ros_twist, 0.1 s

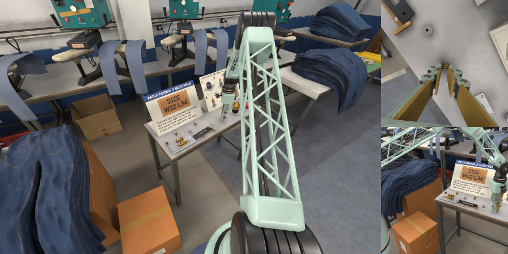R 797 -525 854, 0 0 -100, 86 -50 0, 15. Camera 53 171 1660, 65 -34 -68, -47 -88 0

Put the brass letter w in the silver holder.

twist: {linear: {x: -0.001, y: 0.000, z: 0.027}, angular: {x: 0.00, y: 0.00, z: 0.00}}
gripper: {position: 0.000}
